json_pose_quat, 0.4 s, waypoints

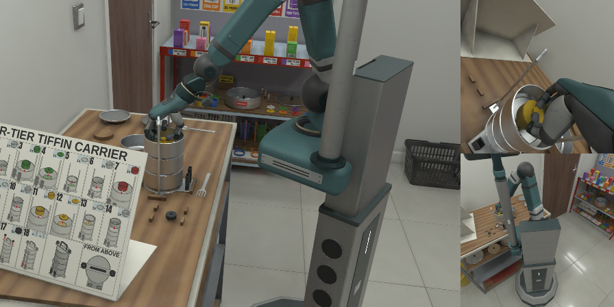R 362 320 1045, 1 1 -100, 71 70 2, 4, tips 18 33 106, 18 59 108, 6 45 64. Base. Camera -460 1215 1620, 50 -74 -45, -81 -58 6
{"arm": {"position": [0.362, 0.320, 1.045], "rotation": [0.004, 0.385, 0.923, 0.009], "gripper": 0.004, "thumb": [0.018, 0.033, 0.106], "index": [0.018, 0.059, 0.108], "middle": [0.006, 0.045, 0.064]}, "base": [0.000, 0.000, 0.000]}

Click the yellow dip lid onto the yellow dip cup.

{"arm": {"position": [0.362, 0.320, 1.055], "gripper": 0.014, "thumb": [0.018, 0.027, 0.107], "index": [0.017, 0.067, 0.108], "middle": [0.006, 0.044, 0.068]}}
